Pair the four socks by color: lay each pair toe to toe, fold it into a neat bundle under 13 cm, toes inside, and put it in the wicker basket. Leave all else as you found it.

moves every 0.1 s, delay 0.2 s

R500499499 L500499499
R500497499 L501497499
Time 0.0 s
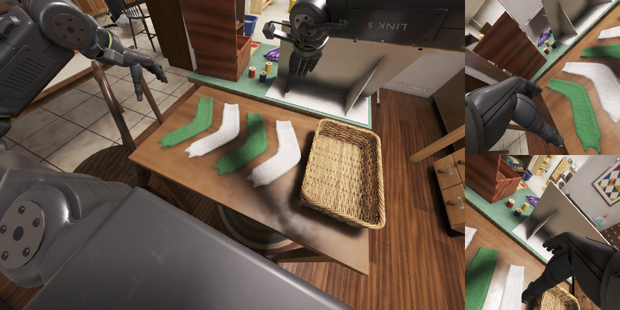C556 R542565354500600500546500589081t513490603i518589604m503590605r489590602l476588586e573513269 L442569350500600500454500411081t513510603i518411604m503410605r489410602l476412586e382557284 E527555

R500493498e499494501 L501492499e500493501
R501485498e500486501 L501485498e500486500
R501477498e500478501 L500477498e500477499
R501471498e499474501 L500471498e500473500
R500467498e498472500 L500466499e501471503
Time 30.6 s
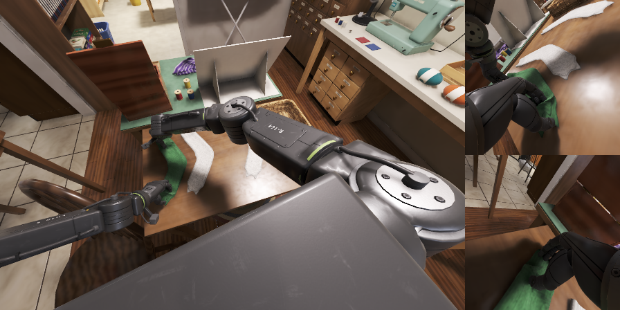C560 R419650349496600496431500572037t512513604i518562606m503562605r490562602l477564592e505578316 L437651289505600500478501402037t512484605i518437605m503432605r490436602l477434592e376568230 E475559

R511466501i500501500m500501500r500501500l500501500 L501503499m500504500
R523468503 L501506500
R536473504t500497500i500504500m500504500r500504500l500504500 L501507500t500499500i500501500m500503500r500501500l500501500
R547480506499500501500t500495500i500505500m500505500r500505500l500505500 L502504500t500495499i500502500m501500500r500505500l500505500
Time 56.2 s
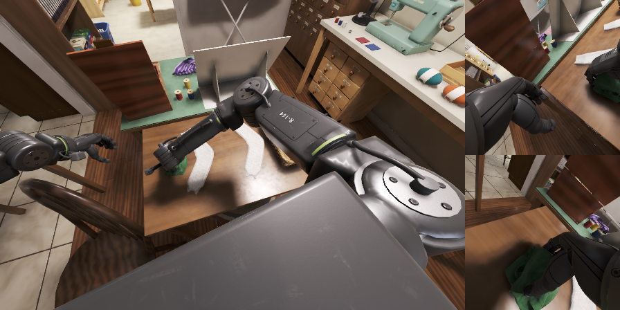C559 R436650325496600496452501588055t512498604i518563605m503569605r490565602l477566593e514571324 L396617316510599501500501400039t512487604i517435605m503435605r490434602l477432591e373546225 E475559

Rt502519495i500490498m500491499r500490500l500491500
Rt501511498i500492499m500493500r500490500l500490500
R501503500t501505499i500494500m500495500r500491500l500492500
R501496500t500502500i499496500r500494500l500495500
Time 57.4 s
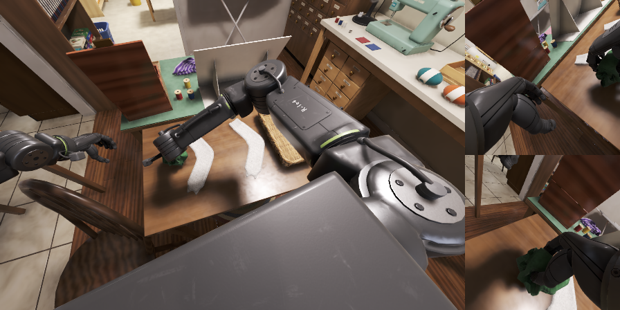C560 R440635326491599496452500588024t513518604i518552605m503557605r490550602l477551592e522562328 L396617316510599501500501400039t512487604i517435605m503435605r490434602l477432591e374546225 E475559

R505492501l500499500
Rr500498500
Rt500502500m500499500l500499500
hold
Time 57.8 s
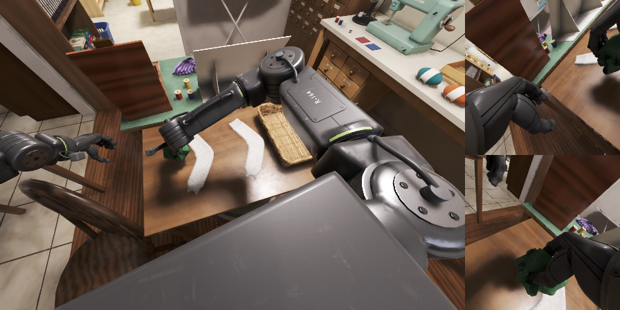C560 R443628328487599493452500588023t513518604i518551605m503555605r489549603l476550592e529558330 L396617316510599501500500400039t512487604i517435605m503435605r490434602l477432591e373546225 E475559

hold
R509499503500501500500t500503500i500498500l500499500
R518498506r500499499
R532497511500502499500m500499500r500498499
R544496515500502498500t500504499i500497499l501498500e537492505 L503499499
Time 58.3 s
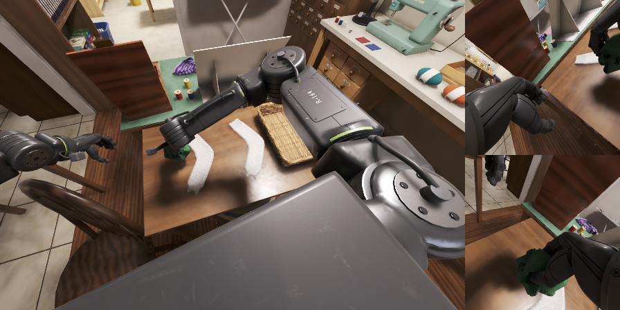C560 R444628328487599493453500588022t513518605i518551606m503554605r489547603l476548592e530558331 L396617316510599501500500400039t512487604i517435605m503435605r490434602l477432591e374546225 E475559

R553496519500502497500m500498500r500498500e545490504 L510500500500501500500
R557495521499503497500e551487502 L520501500r500501500l500501500
R559496521499503497500t500503500e555488499 L534503500500502500500
R559495522499503497500e554488496 L546503500500502500500
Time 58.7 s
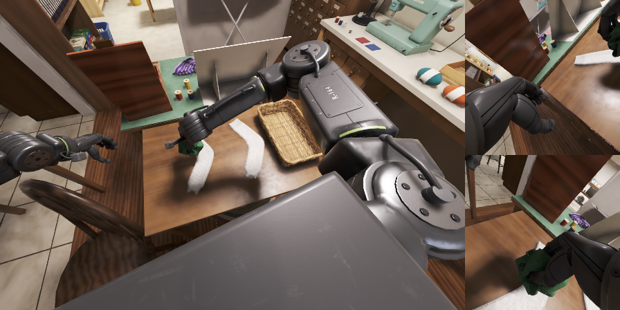C560 R456627333488599493454500589021t513518604i518549606m503553605r489546602l477547592e541556332 L396617316510599501500500400039t512487604i517435605m503435605r490434602l477432591e373546225 E475559

R559496521500503497500e554491492 L556504500500503500500
R559495521500503497500i500497500 L561504500500503500500t500499500
R559495521500503497500t500504500r500498500 L563506500500504499500t501494500i500503500m500501500
R559495521499503497500l500499500e553493481 L564505500t500499500i500501500
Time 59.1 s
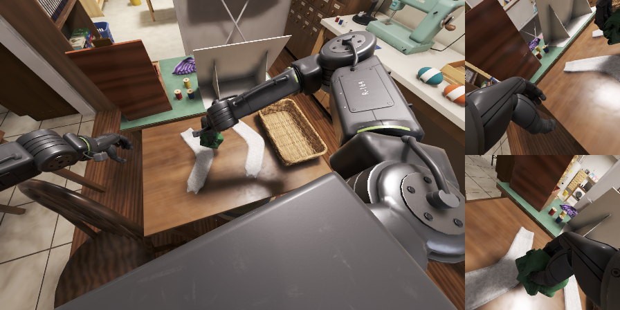C560 R478625341491599493458503591020t513518605i518549606m503552605r489546603l477546592e560552331 L412618316510599500497500400039t512487604i517435605m503435605r490434602l477433591e374546229 E475559

R559495522499502497500t500505499i499497499m500499500e548491479 L564505500500503499500
R558495522499502497500i499497499r500498499 L563505500500503500500r500501500l500501500
R558495522500503497500m500499500l500499500 L563506500501504500500
R559496521500503497500i500497499 L563507500501504499500t500499500r500501500e523514542
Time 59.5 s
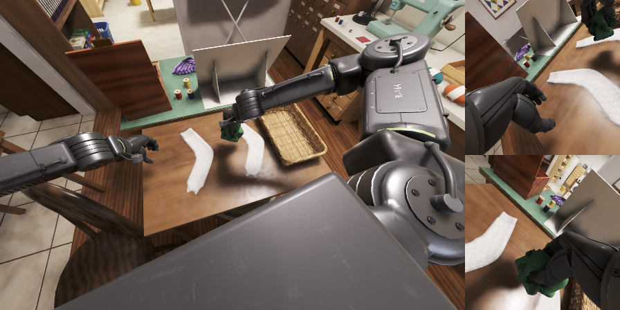C560 R498624348494600492461505592019t512519605i518548606m503552605r489545603l477545592e578550325 L434620316510599499494500400037t513485604i517436605m503435605r490434602l477433591e377550240 E475559

R558496521500503497500 L563506499t500499500m500501500
R558495521499503497500 L562505499500503499500t501500500m500499500r500501500l500501500
R558495521499503497500 L562505499500503499500t500495500i500502500m500501500
R558495521499503497500 L562505500500504500500t500500501i500501500e538515541
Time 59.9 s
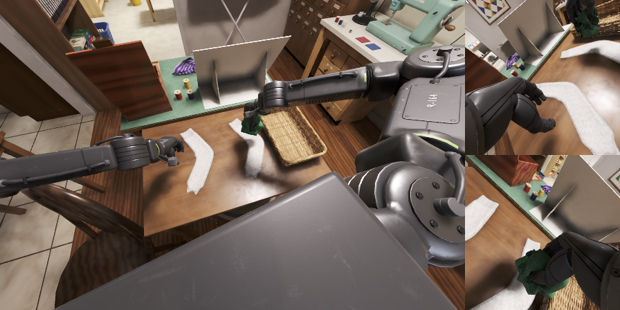C560 R518622356497600492464506593019t512519605i518548606m503551605r489544602l477545592e593550315 L455623316511599499490500401036t513485604i517436605m503436605r490435602l477434591e384554254 E475559

R558495521500503497500 L562505500500504500500t500501500e540513539
R557496520500503497500 L562505500t500502500e543512537
R555501519 L562505499501503499500e547512534
R551508518501502498500 L562506499501503499500t500499500r500501500l500501500
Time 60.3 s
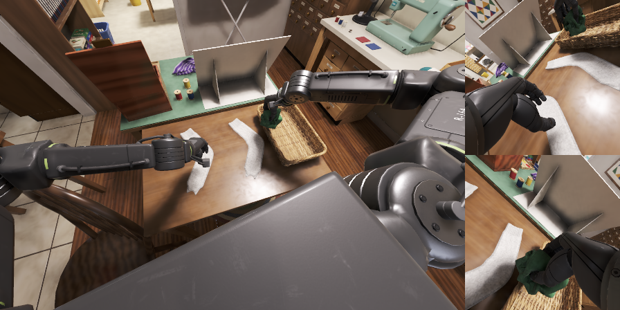C560 R538621363499600491467508594019t512519605i518548606m503551605r489544602l477545592e604551304 L476624316511599498486500401035t513484605i517437605m503437605r490436602l477434591e397559268 E475559

R540520514503502498500 L562506499501504499500i500501500m500501500
R529532509505502499500 L561506500500504499500
R515539504506501500500 L560506500
R506542501506501501500 L558507499500503500500i500499500m500499500e550532510
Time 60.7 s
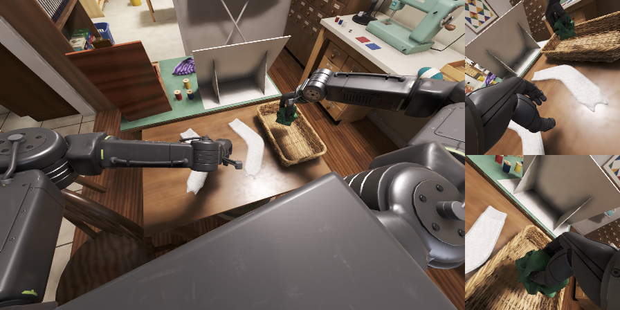C560 R555625369501600492470508595019t512519605i518548606m503551605r489544602l477545592e608553298 L497627317511599498482500402034t513484605i517437605m503437605r490437602l476435591e413564279 E475559

R500540501505500501500 L553511499501503501500i500500501m500500501e548542502
R498536502504500501500 L544516499502502503500e544547495
R497528505 L528520499502501504500i500501500m500501500e533541491
R496521508 L514521498502501505500e522533490
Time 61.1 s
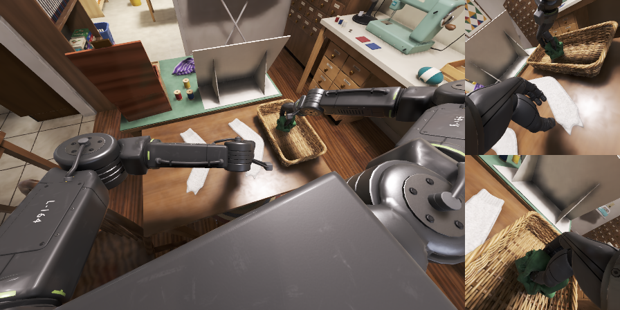C560 R557639371500600499471501596019t512519605i518548606m503551605r489544602l477545592e606555300 L517630317510599497478500402034t513484605i517437606m503437605r490437602l476435591e430573283 E475559

R495515509 L504515498e511521492
R495512508e489509511 L499508499501500502500
R497508505e493506507
hold
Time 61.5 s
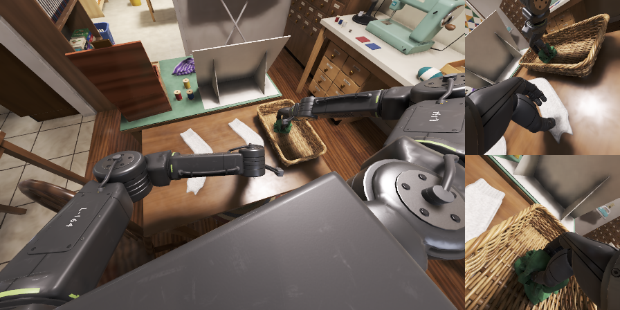C560 R556647374500600500470500596019t512518605i518548606m503551605r489544602l477545592e602557306 L522636316505600499477500403033t513484605i517438605m503438605r490437602l476435591e439585281 E475559

hold
L500500500
hold
hold
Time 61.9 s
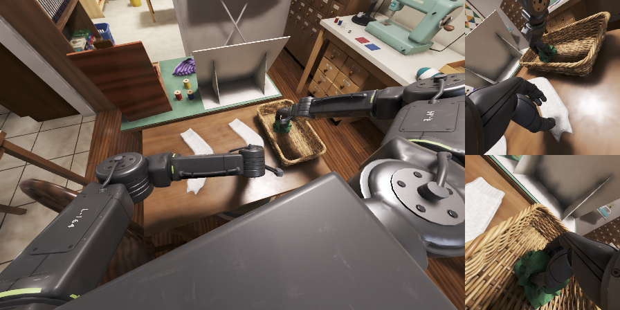C559 R555648375500600500470500596021t511517605i518548606m503551605r489544602l477545592e601558308 L522637317505600499478501403033t513484605i517438605m503438605r490437602l476435591e440586281 E475559

hold
L499500500
L498500500
hold
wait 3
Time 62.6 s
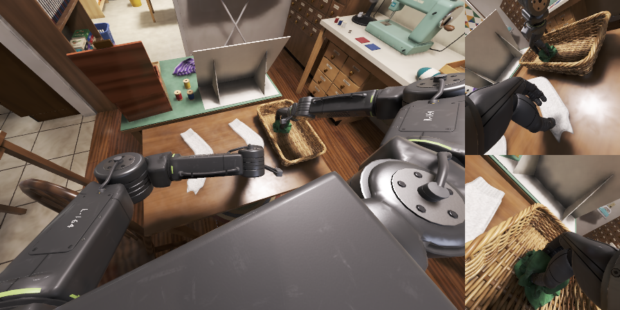C559 R555648375500600499471501596021t511516605i518548606m503551605r489544602l477545592e600558308 L522637317505600499478501403033t513484605i517438605m503438605r490437602l476435591e439586281 E475559

R500500500500500500500
hold
hold
hold
hold
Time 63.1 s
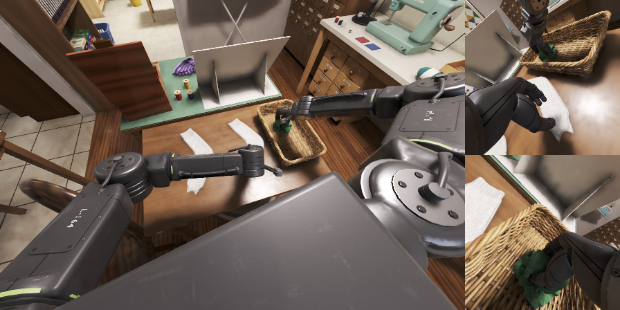C560 R555648375500600499470501596021t511516605i518548606m503551605r489544602l477545592e600558308 L521637317505600499478500403033t513484605i517438605m503438605r490437602l476435591e439586281 E475559

R500499499500500500500
hold
hold
hold
R500499499
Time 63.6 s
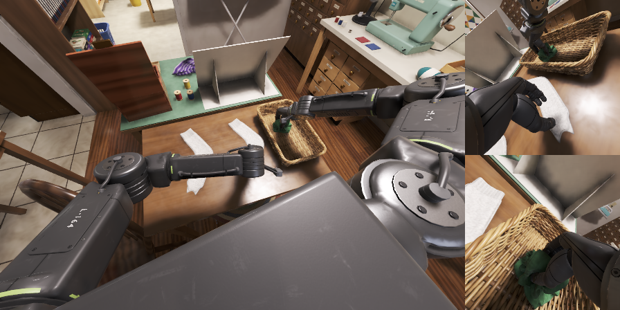C560 R555647375500600498470502596020t511517605i518548606m503551605r489544602l477545592e600557308 L521637317505600499478500403033t513484605i517438605m503438605r490437602l476435591e439586280 E475559

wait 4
R500501499t501505500i500499500m500501500r501500500l499502500
R501504499501500501500t501501500i500507501m500507501r500509501l498510501
R501505499t501496500i500516500m500513500r500515501l499518501
Rt501494500m500515500r500518500l500520500
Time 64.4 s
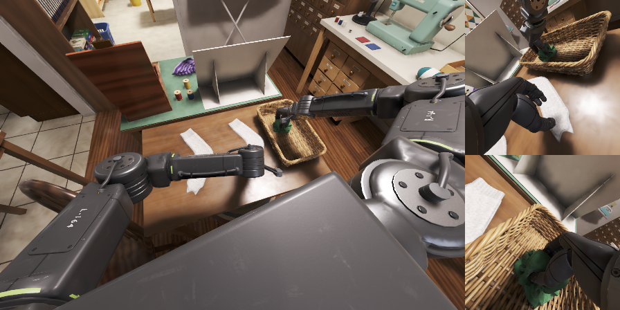C560 R555647375500600499470501595021t511517605i518549606m503552605r489545602l477546592e600557307 L521637317505600499478500403033t513484605i517438605m503438605r490437602l476435591e439586280 E475559

R501504499501500500500t502493500i500515499r501512499l501513500
Rt502494500i500508499r501508499l501509499
Rt502494500i500504499r500506499
hold
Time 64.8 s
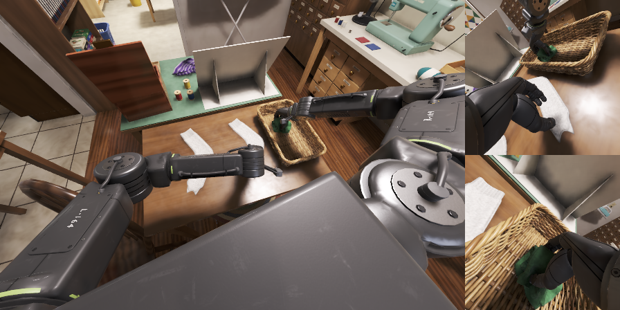C560 R556648375500600499470501595041t512513604i518567606m503567605r490563603l476567593e601558308 L522637317505600499478500403033t513484605i517438605m503438605r490437602l476435591e439586280 E475559

Rt501492500i500502500m500503500r500506500l501504500
R501500499t500487500i500507500m500507500r500508500l501505500
Rt500491500i500504500m500504500r500504500l500504500
R500498499t499488499i500507500m500507500r500507500l500506498
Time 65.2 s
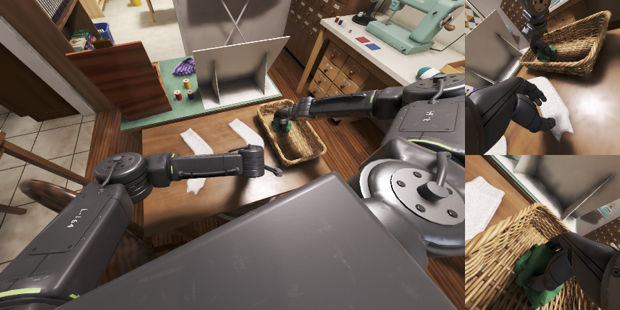C560 R556648375500600499470500595047t514510604i518569605m503569605r489569602l477571592e600558308 L522637317505600499478500403033t513484605i517438605m503438605r490437602l476435591e439586280 E475559

R500488499500500500500t499487498i500510500m500510500r500510500l500508497
R499470500498500499500t499488498
R499453500496500498500t499501501i500503500m500503500r500503500l500503499
R496443499494499498500t500505502i500501500m500501500r500501500l500502499
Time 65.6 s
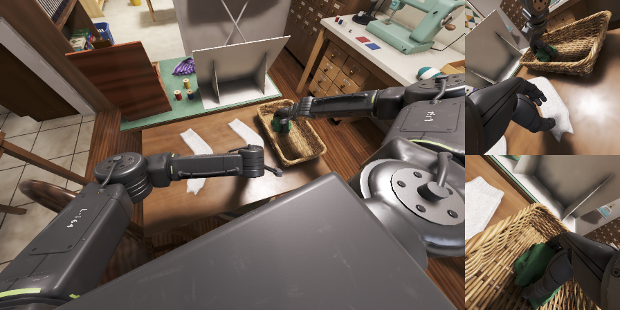C560 R556647375500600499470501595076t513492603i518580605m503580606r490580602l477580590e601558307 L521637317505600499478500403033t513484605i517438605m503438605r490437602l476435591e439586280 E475559

R490446498494497499500t500509502i500498500r500496500l500497501
R479458499495495500500t500514502i499495501m500498500r500495500l500496502
R469473499497492501500t500505500i500495500m500496500r500496500l500498501
R463488500499491502500t500501500i500499500m500499500
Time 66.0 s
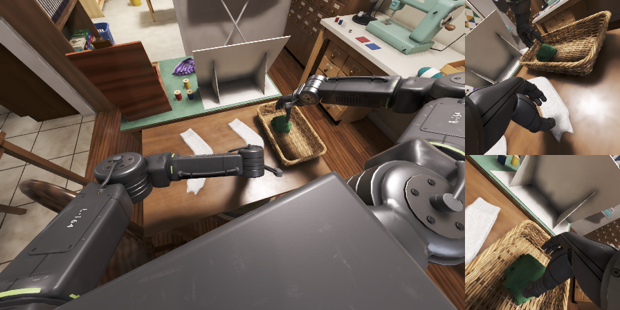C560 R554630375502600493469507595073t513497605i518581605m503582606r490580602l477579590e604554303 L521637317505600499478500403033t513484605i517438605m503438605r490437602l476435591e439586280 E475559

R462497500500491503500t500506500i500496500m500498500r500497500l500499500
R462502499501491503500t500502500i500497500m500496500
R463503499501491504500i500496500r500495500l500496501
R463503499501491504500t500501500i500497500m500495500r500497500
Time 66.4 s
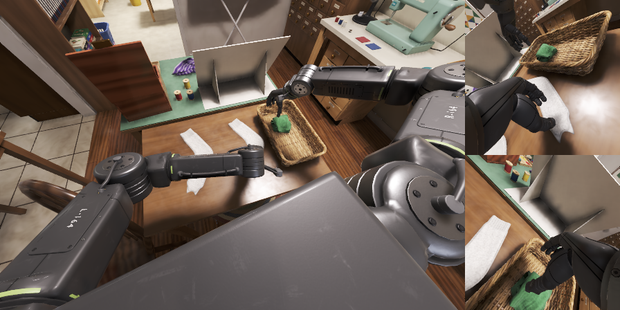C560 R542625375500600492460507591061t512504605i518576606m503579605r490576602l477577591e601552307 L521637317505600499478500403033t513484605i517438605m503438605r490437602l476435591e439586280 E475559

R462503499501491504500i500496500m500495500r500495500l500496501
R462504499501490503500i500496500m500495500r500497500
R462504499501490503500t500506500i500496500m500495500r500495500l500495500
R463504499500491503500t500501500i500496500m500495500
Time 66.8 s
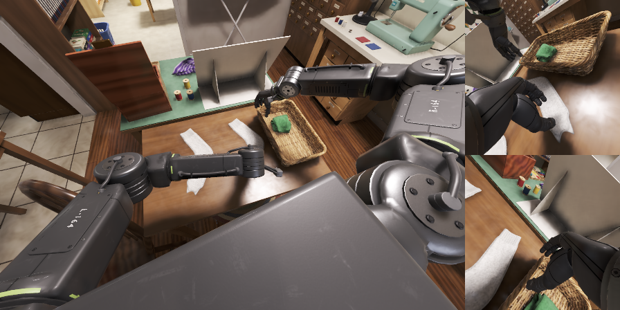C560 R529627376497600493450505586055t512505605i518572606m503573606r490571602l477573592e596552312 L521637317505600499478500403033t513484605i517438605m503438605r490437602l476435591e439586280 E475559

R463504499500491503500t500505500i500496500m500495500r500495500l500496500
R463504500501491503500t500501500i500496500m500496500l500497500
R463507500501491503500t500506500i500495500m500495500r500495500l500496500
R464513499502491502500t500500499i500498499m500499499r500497500
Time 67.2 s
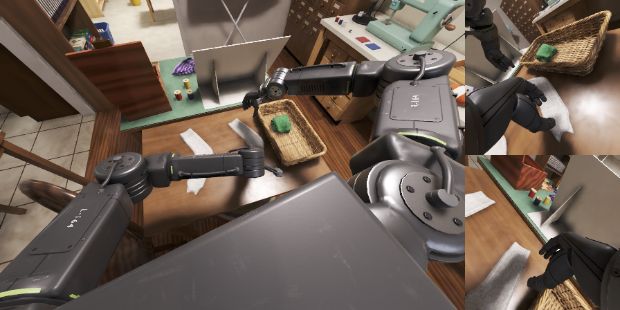C560 R517628376494600492440503580045t512509605i518567606m503567606r490566602l477568592e589553318 L522637317505600499478500403033t513484605i517438605m503438605r490437602l476435591e439586280 E475559

R470518499503493500500t501509499i500494499m500496499
R481521498504495498500t500502500i500499500m500498500
R491518498504498497500t500504499i500498500m500499500
Rt500512497i500494499m500497499
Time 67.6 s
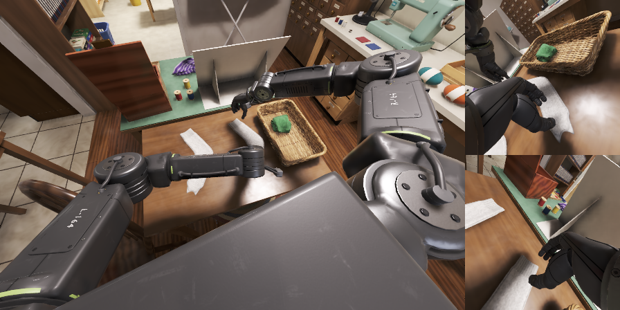C560 R506632376493600493433500574038t513513605i518563605m504564605r490563602l477565592e580556323 L522637317505600499478500403033t513484605i517438605m503438605r490437602l476435591e439586280 E475559

R499504498t500501500i500501500m500501500
Rm500501501
Ri500504501
R500499499
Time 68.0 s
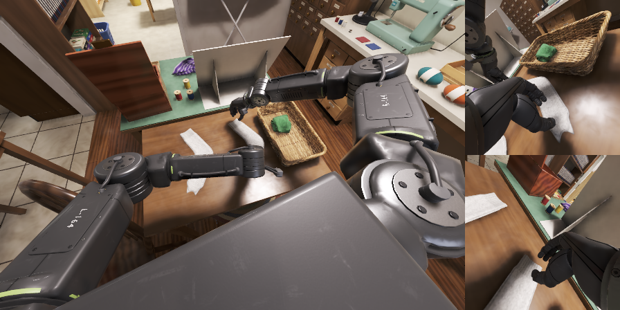C560 R504637376496600496432500573028t513520604i518560605m504561605r490563602l477565592e577558324 L522637317505600499478500403033t513484605i517438605m503438605r490437602l476435591e439586280 E475559

hold
hold
hold
L499499498
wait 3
R500506499 L500507498500501500500e501510495
R500515499500501500500 L499515497e501520489
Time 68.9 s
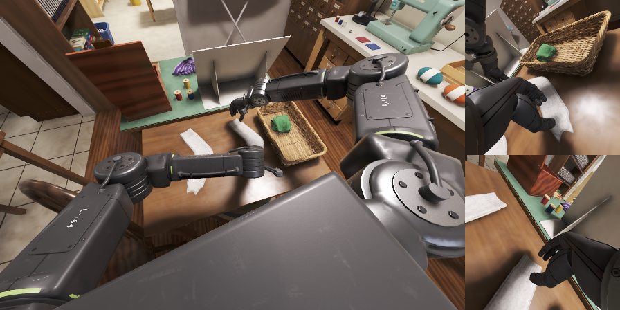C560 R504637376496600497432500573034t513517605i518562606m503563606r490563602l477565592e577558324 L521637316505600499478500403033t513484605i517438605m503438605r490437602l476435591e439586280 E475559

R501525499 L499525496e501529483
R501530500 L499529496500501500500e502531481
R500529499500501500500e488513503 L499529497e504530480
R500525499 L499525498e505526481
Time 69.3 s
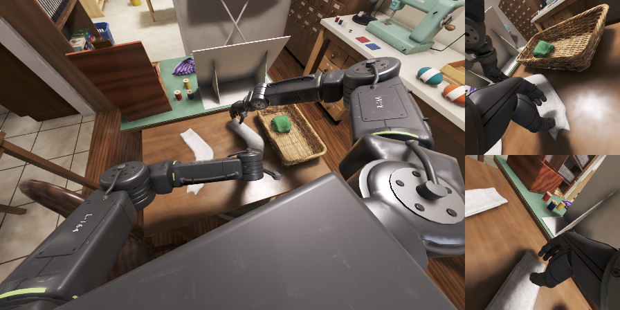C560 R505643377496600496432500574034t513517605i518562606m503563606r490563602l477565592e576560325 L521642316505600499477500403033t513484605i517438605m503438605r490437602l476435591e439591277 E475559

R500518498 L499519499e504521484
R500513499t500502500i500499500m500499500r500499500l500499500 L500514499t500499500r500501500l500501500e504516487
R500507498t500501500 Li500501500m500501500e503512491
Rt500503500i500497500m500497500r500497500l500498500 L500503499t500497500i500503500m500503500r500503500l500504500
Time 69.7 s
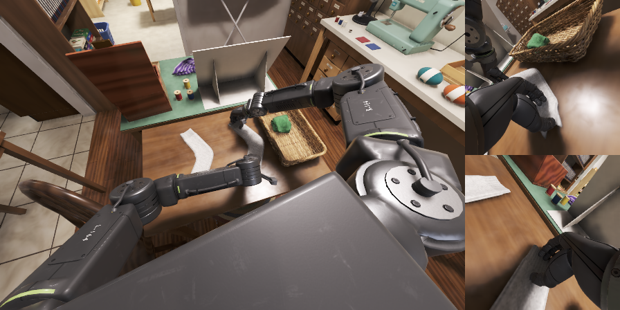C560 R505651377496600496433500574033t513517605i518562606m504563606r490563602l477565592e573564325 L521651315505600499476500403033t513484605i517438605m503438605r490437602l476435591e441600271 E475559

R501503497t500509498i500495499r500494500l500494500 L500502501t500494499m500501500r500506500l501506500e503508493
R502503497t502518496i500491498m500495499r500494500l500494500 L500502502t501485497i500507499m500504500r500506500e503507493
R503503496t502524492i500488496m500494498l500495500 L500502503500500500500t502477493i500512497m500506499r500505500l500504500e503506494
R503502496t502519494i500490498m500494499r500497500l500497500 L500501503t502479493i500512497m500506499r500503500l500503500
